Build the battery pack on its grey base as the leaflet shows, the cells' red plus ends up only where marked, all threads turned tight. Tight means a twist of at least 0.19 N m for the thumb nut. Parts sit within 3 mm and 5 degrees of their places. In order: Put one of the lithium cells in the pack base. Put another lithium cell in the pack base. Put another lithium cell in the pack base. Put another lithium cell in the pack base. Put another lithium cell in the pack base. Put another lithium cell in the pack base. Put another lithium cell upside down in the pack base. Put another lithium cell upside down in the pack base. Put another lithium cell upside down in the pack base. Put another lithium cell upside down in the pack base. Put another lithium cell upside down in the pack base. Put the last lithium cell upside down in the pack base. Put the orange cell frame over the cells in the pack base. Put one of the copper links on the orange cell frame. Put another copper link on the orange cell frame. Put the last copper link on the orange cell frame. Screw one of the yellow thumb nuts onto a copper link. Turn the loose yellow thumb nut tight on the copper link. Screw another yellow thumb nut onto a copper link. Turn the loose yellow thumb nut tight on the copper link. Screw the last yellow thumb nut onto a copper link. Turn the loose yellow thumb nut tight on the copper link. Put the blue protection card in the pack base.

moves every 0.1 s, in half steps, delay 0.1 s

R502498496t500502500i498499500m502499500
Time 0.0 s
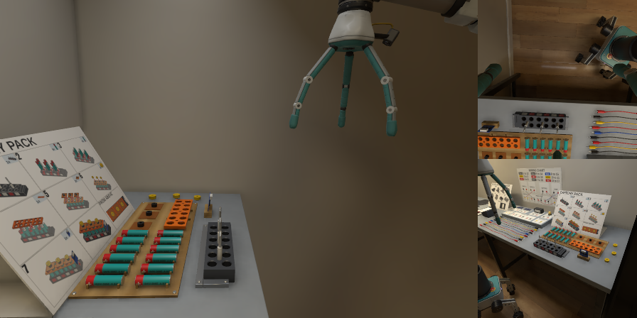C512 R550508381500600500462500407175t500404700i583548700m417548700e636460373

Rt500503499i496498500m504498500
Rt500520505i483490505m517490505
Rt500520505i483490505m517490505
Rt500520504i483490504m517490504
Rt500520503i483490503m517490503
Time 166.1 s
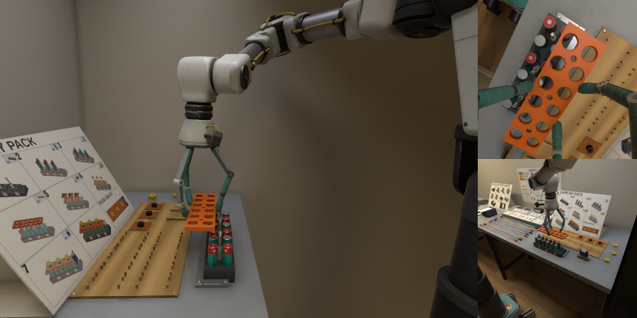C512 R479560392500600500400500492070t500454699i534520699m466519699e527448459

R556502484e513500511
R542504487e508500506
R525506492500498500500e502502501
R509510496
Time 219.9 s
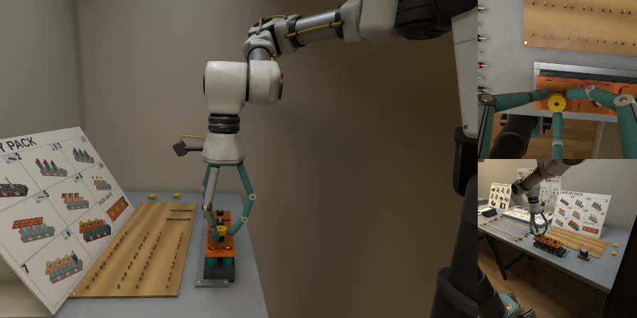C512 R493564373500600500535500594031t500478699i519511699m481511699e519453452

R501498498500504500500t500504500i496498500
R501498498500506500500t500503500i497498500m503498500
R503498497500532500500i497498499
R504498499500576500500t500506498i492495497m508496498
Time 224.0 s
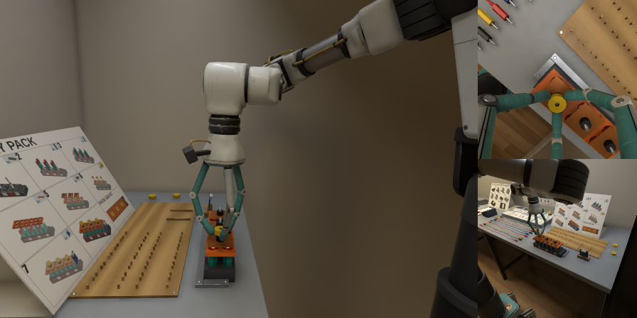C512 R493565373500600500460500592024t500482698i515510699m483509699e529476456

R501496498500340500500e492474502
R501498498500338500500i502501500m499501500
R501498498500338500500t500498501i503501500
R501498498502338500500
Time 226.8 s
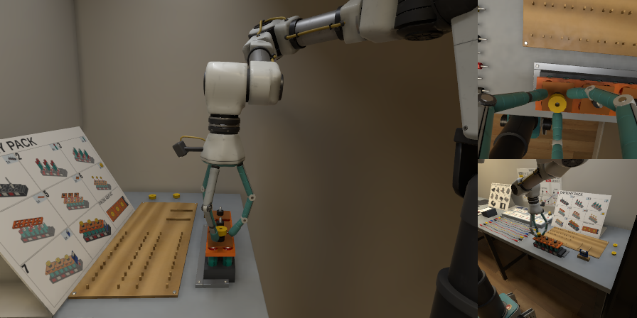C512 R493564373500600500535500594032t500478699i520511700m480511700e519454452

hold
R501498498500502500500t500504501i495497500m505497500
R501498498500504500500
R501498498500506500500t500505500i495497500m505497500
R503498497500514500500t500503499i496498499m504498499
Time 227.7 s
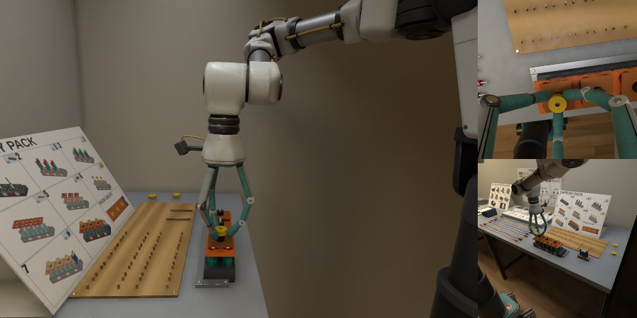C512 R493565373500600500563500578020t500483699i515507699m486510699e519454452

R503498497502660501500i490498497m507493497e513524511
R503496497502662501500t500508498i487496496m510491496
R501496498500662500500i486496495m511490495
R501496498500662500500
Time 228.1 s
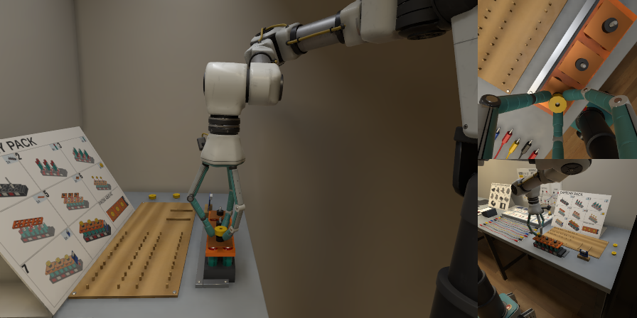C512 R493565373500600501600500504020t500484699i515507699m486509699e521458453

R501496498500662500500t500509497i485495495e515522511
R501496498500662502500t500508498i486496496m510491496
R501496496500662502500
R501496498500662502500e512516507
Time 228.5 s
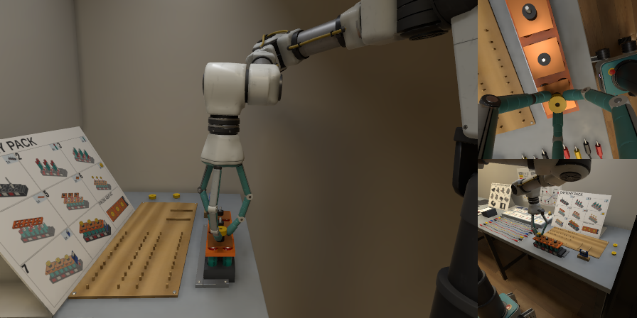C512 R493565373500600500567500426020t500484699i514507699m486509699e522462454

R503498497500662500500i487497496
R501498498500662500500t500508497m510492496
R501498498500662500500i488498496m509492496
R501496498500662500500t500507498e514520507
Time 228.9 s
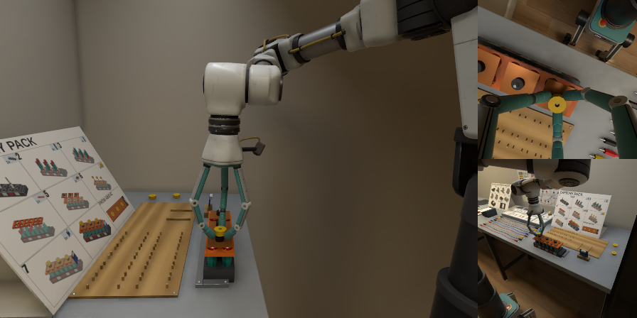C512 R493565373500600500485500401020t500483699i514507699m486509699e524466455

R501496498500662500500i488497496m510492496
R501496498500662500500t500508498i487496496m512491496
R502498500500662502500e514518507
R502498500502662501500
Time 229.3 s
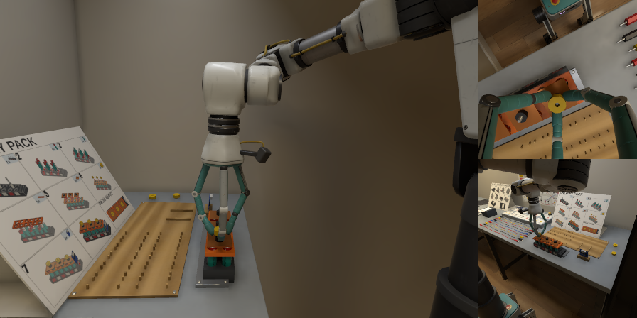C512 R493565373500600500415500448020t500483699i513507699m485508699e525469455

R502498500502662500500
R502498500500662500500
R502498500500662500500t500509497i486496495m512491495e516518506
R504498499500662502500t500507498i489498496m509492496
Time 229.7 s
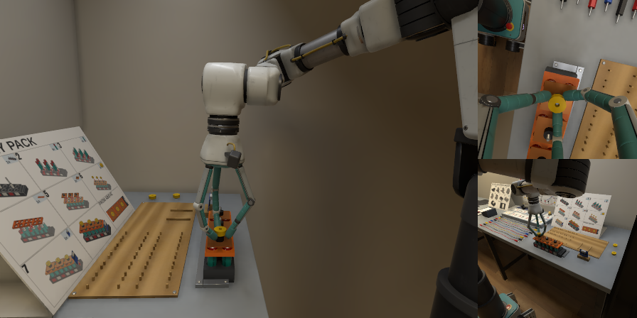C512 R492565373500600500405500532020t500483699i514507699m486509699e527473455

R504498499500662502500t500508498i487497496m510492496
R504498499500654502500t500509497i486496495m512491495e514518505
R504496499500614500500t500507498i488497496m510492496
R504496499500566500500t500508498i487497496m511491496
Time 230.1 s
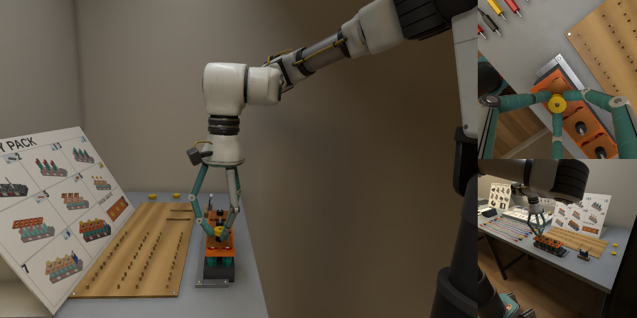C512 R492565373500600500454500589020t500484699i514507699m485509699e529477455

R504496499500528500500t500509497i485496495m513490495
Rt500508497i487497495m511491495
Rt500507498i488497496m510492496
Ri489498496
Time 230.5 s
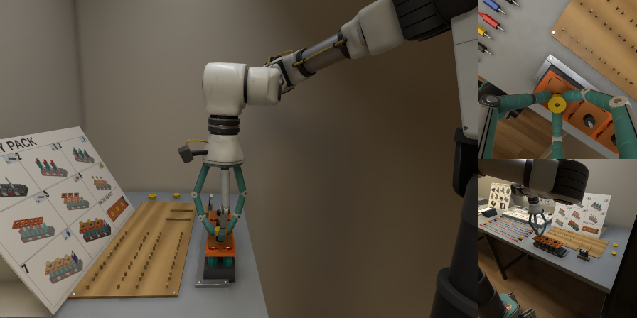C512 R493565373500600500481500598020t500483699i514507699m485508699e529477456

Rt500508498i487497496m511492496
Rt500504499i493498498m506496498
R501496498500498500500t500500499i499500500m499500500
R501496498500470500500t500499500i501500500
R501498498500424500500t500499500i501501500m499501500
R503498497500380500500t500498500i502501500m498501500
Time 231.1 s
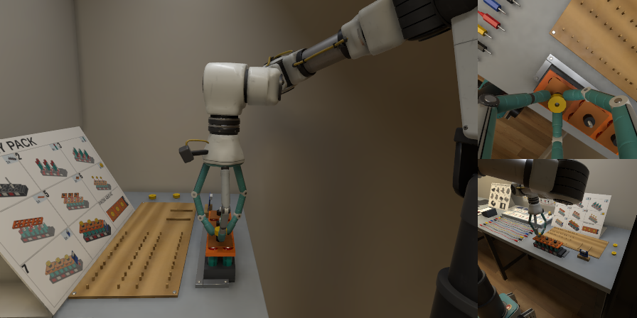C512 R493565373500600500479500598023t500482699i515508699m484509700e529477456

R501498498500352500500t500497500i502501500m498502500e492476502
R501498498500342500500t500498500i502501500
R501498498500338500500t500499500i502502500m498501500
R503498497500338500500t500499500i502502500e495474503
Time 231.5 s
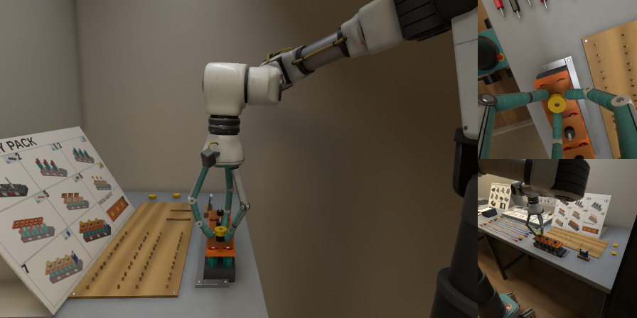C512 R492565373500600500421500561028t500479699i517509699m482511700e528475455

R504498499500338500500
R504496499500338500500
R503498497500338500500
R501498498502338500500e492474502
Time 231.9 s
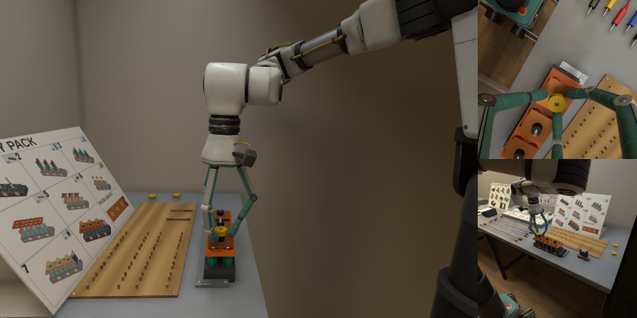C512 R493565373500600500401500489031t500478699i519511699m480511700e526471455

R501498498502338500500
R501498498502336500500
R501498498500336498500
R502498500500338498500e494474501
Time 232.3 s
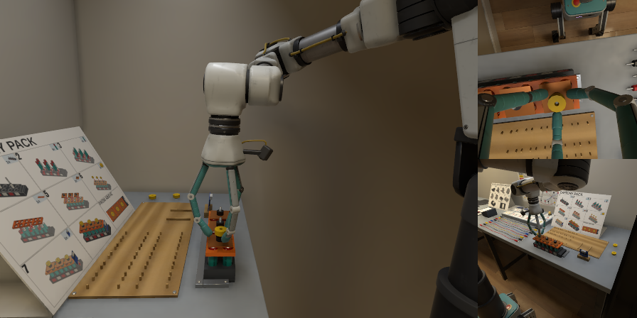C512 R493565373500600500455500411032t500478699i519511699m480511700e525468455

R502496500500338500500
R501496498500338500500
R503496497500338500500e494474500
R503498497500338500500
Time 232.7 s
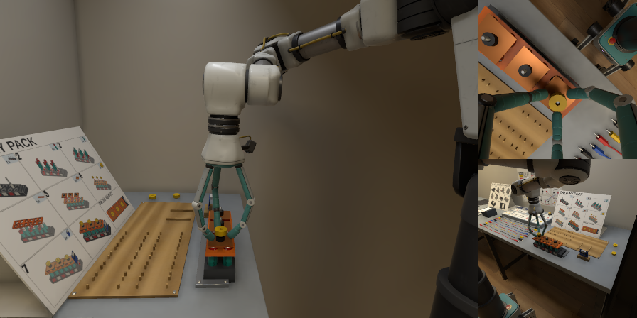C512 R493565373500600500540500409032t500478699i519511699m480511700e523464454

R504498499500338500500
R501498498500336500500e493474498
R501498498500336500500
R501498498500336500500
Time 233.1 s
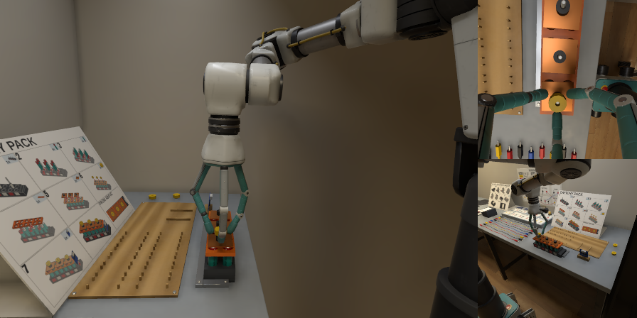C512 R493565373500600500596500473032t500478699i519511699m480511700e522460454

R502498500500338500500e493472496
R502498500500338500500
R502498500500338500500
R503498497500364500500
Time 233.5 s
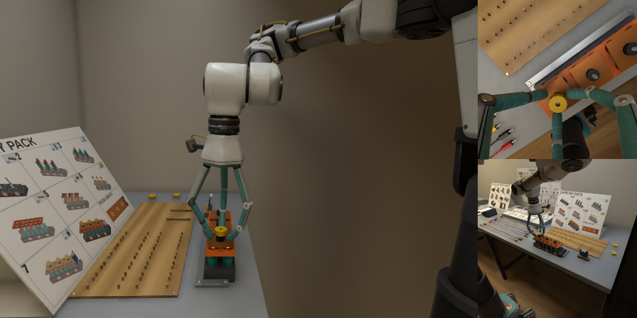C512 R493565373500600500588500548032t500478699i519511699m480511700e520456452

R503498497500410500500
hold
hold
hold
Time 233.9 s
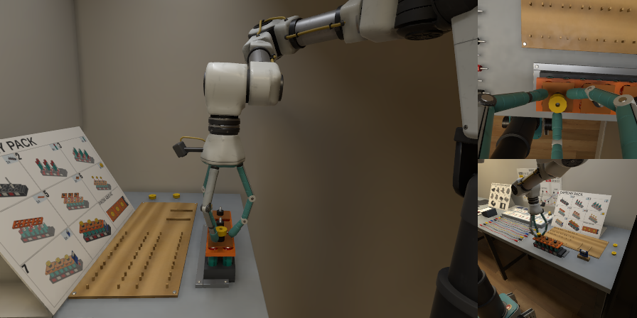C512 R493565373500600500536500593032t500478699i519511699m480511700e519454452

hold
R501498498500502500500t500502500i498499500m503499500
R501498498500504500500t500504500i496498500m505498500
R501498498500506500500i496498500m505497500
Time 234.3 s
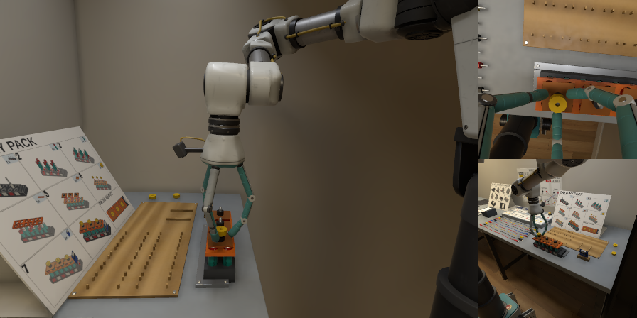C512 R493565373500600500534500594029t500479699i518510699m482510700e519454452

R502498500500514500500t500504500i496498500m504498500
R502498500500554500500t500501500i498498499m504498499
R501498498500598500500t500505498i491495497m510494496e508510506
R501498498500636500500t500509497i487493495m514491494
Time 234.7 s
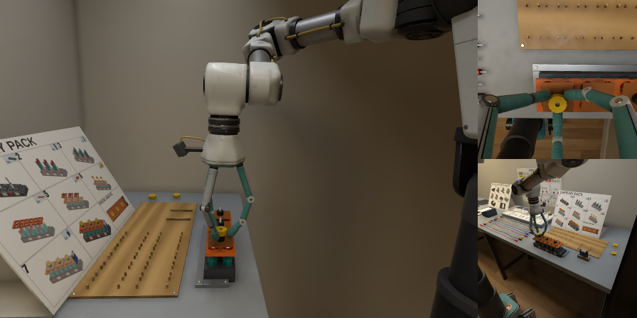C512 R493565373500600500548500588022t500482699i515508699m485510700e519454452

R501496498502652501500t500509497i487495495m512491495
R501496498502660501500t500509497i486495495
R501496498500662502500m512491495
R501496498500662502500e515522513
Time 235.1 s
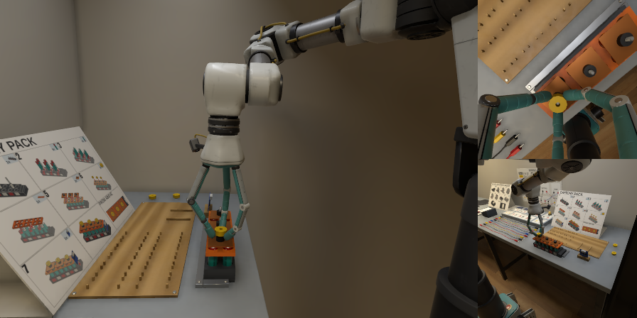C512 R493565373500600500593500537020t500484698i515507699m486509699e520457453

R503496497500662500500m512490495
R503496497500662500500
R501496498500662500500
R501496498500662502500e515522509
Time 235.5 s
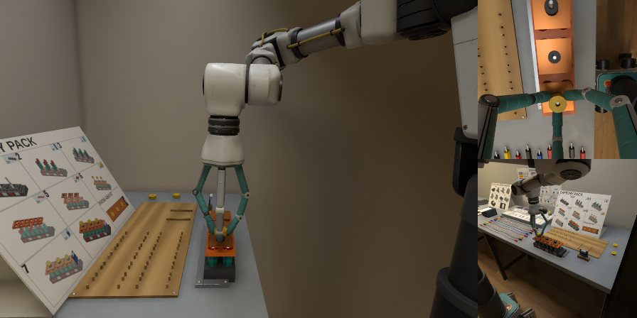C512 R493565373500600500582500442020t500484698i515508699m486508699e522461454

R501496498500662502500t500509497i485494495m513491495
R501496498500662500500i486494495m512492495
R501496498500662500500e512518505
R503496497500662500500i486495495
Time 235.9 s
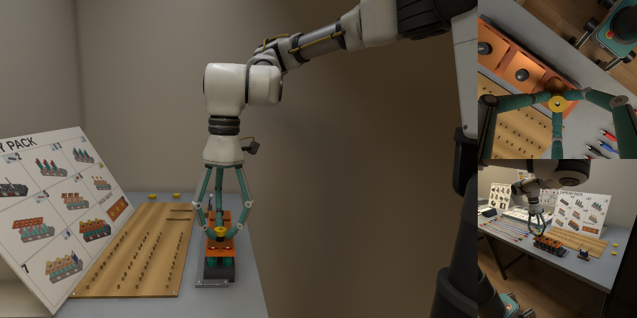C512 R493565373500600500508500400020t500483698i514508699m486508699e524465455

R503496497500662500500
R503496497500662500500
R501496498500662500500e514520505
R501496498502662500500
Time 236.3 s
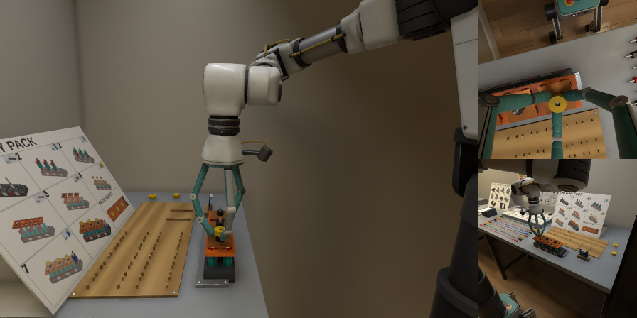C512 R493565373500600500428500430020t500483698i514508699m486508699e525469455

R501496498502662501500
R501496498502662501500e512516505
R501496498500662502500
R501496498500662502500
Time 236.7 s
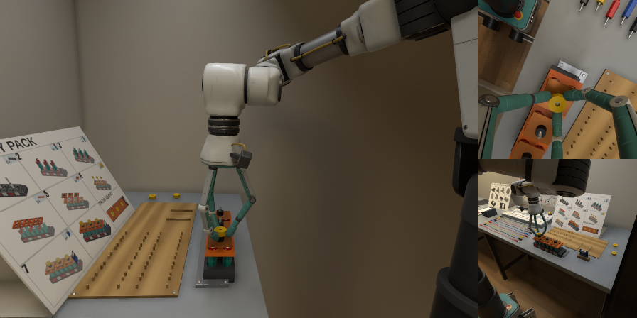C512 R493565373500600501400500499020t500483698i514508699m486508699e526473455

R501496498500664500500e514516507
R504496499500664500500
R504496499500654500500
R504496499500614502500
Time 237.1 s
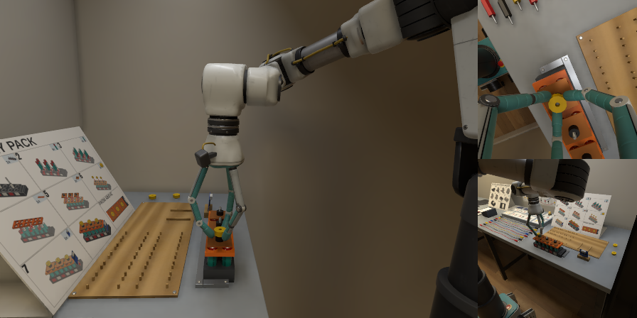C512 R493565373501600500445500583020t500484698i514508699m486508699e528476455

hold
hold
hold
hold
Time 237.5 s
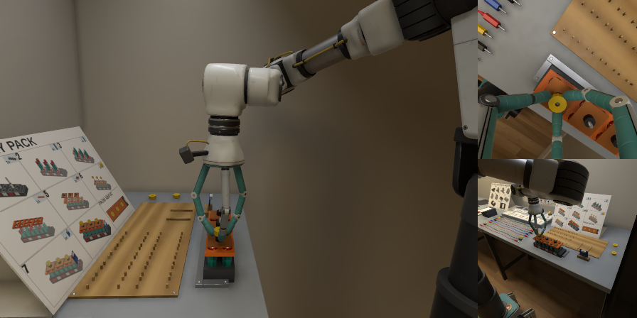C512 R493565373500600500480500598020t500484698i514508699m486508699e529478455

hold
Rt500504499i493497498m506496498
R501496498500490500500t500501500i499500500m500500501
R501496498500450500500t500499500i501501500m499500500
R501498498500404500500t500499500i501501500m499501500e495480503
R504498499500370500500t500498499i502501499m499501499
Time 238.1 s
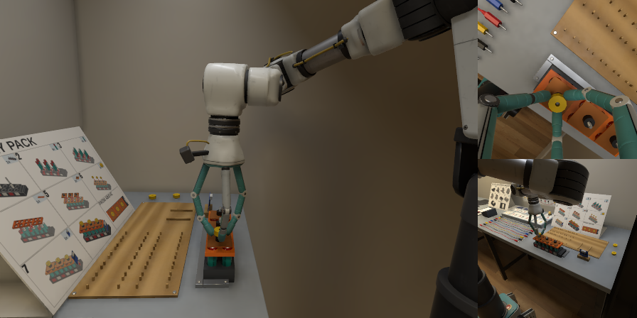C512 R493565373500600500478500598022t500483699i515508699m484508700e529478455

R501498498500352500500t500498500
R503498497500348498500t500499500i501500500
R501498498500344500500i502501500m498501500e492474500
R501498498500344500500t500499501i502501501
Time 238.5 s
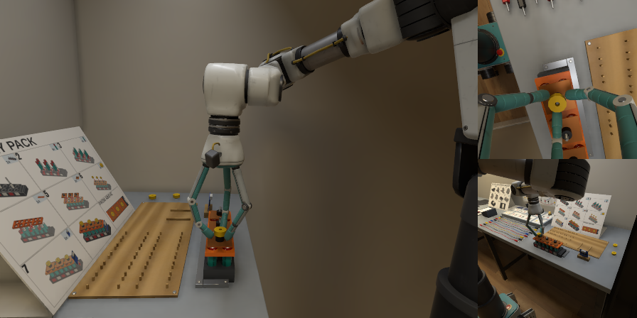C512 R493565373500600500416500554026t500480698i517510699m483509699e528475455

R502496500500344500500t500498501m498502500
R504496499500344500500
R503498497500344500500t500499500e494476501
R503498497500344500500t500499500
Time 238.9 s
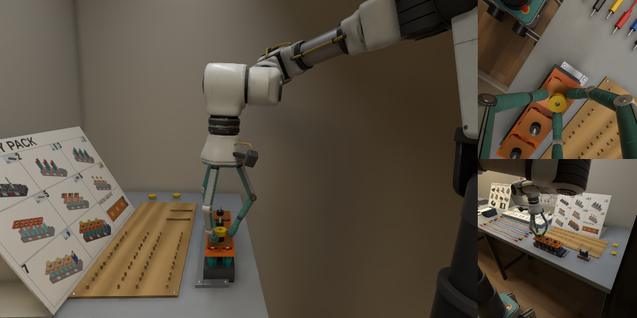C512 R493565373500600500401500484030t500479699i519511699m481511699e526471455

R501498498502344500500
R501498498502344500500
R502498500500344500500e494476500
R502498500500346500500
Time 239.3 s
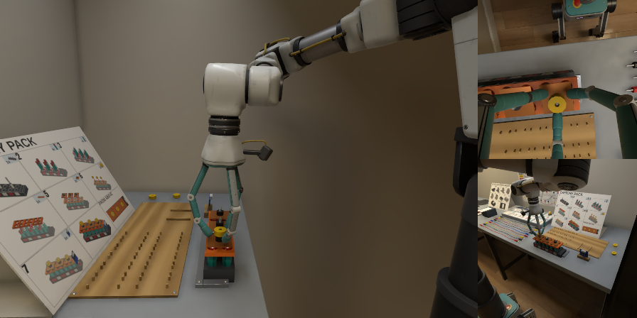C512 R493565373500600500456500410031t500478699i519511699m481511699e525468455

R502496500500346500500
R503498497500344500500
R501496498500344500500e493476498
R503498497500344500500
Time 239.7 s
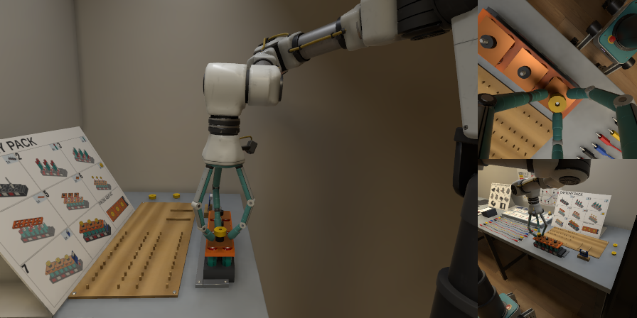C512 R493565373500600500538500407032t500478699i519511699m481511699e523464454

R501498498500344500500
R503498497500344500500e493474498
R501498498500344500500
R501496498500344500500
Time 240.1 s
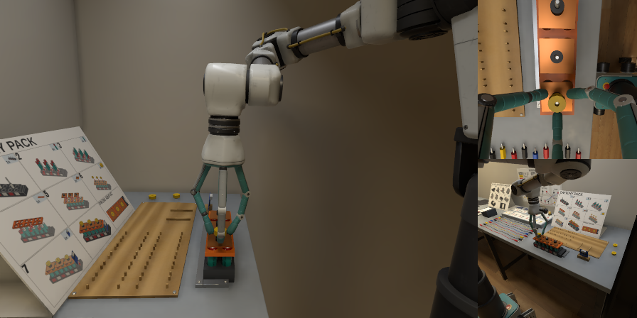C512 R493565373500600500594500467032t500478699i519511699m481511699e522461454

R502498500500344500500
R502498500500344500500e492476494
R504498499500352500500
R501496498500392500500
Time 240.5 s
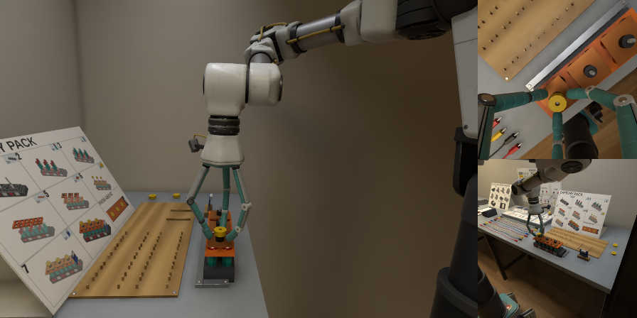C512 R493565373500600500587500549032t500478699i519511699m481511699e520457453

R501496498500438500500
hold
hold
hold
